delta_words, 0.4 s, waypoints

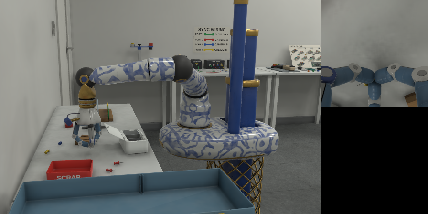R -255 420 1177, 0 100 0, -42 0 91, 2, tips 0 -9 132, 7 4 132, -8 5 132. Base. Camera 451, 0 22 97, 100 -1 0

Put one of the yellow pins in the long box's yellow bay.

R right 28 up 81 away 16 cw 6 close 2t500505497i493496495m508495495 B500500500
